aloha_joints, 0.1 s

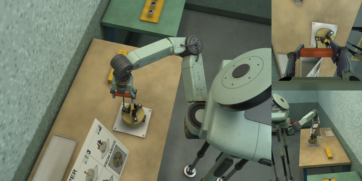R joints 72 117 -62 114 -54 103 135, 586 -33 216, 0 -3 -100, -99 -14 0, 78. Torso joints 619. Base. Camera 349 616 1351, 14 -52 -84, -96 -29 1
[1.248, 2.047, -1.074, 1.984, -0.947, 1.801, 2.355, 0.65, 0.619, 0.000, 0.000, 0.000]

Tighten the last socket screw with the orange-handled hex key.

[1.248, 2.060, -1.086, 1.972, -0.931, 1.799, 2.788, 0.57, 0.618, 0.000, 0.000, 0.000]
